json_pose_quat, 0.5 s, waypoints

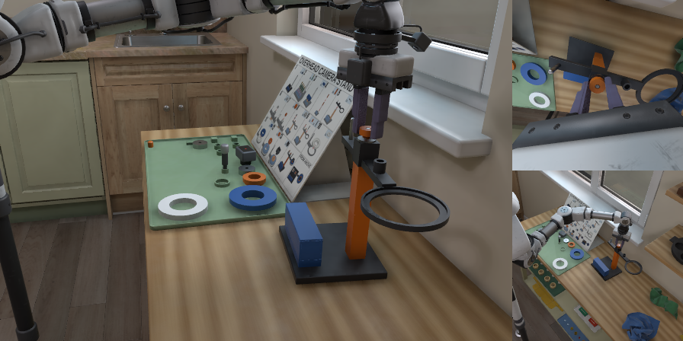R 849 -59 257, 0 0 -100, 56 -83 0, 27. Base. Camera 630 -788 492, 5 92 -39, 100 -5 1
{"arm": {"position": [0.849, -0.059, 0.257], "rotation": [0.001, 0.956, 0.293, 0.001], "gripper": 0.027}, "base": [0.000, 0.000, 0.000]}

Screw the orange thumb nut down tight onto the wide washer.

{"arm": {"position": [0.849, -0.059, 0.259], "rotation": [0.001, 0.982, -0.189, 0.000], "gripper": 0.000}}
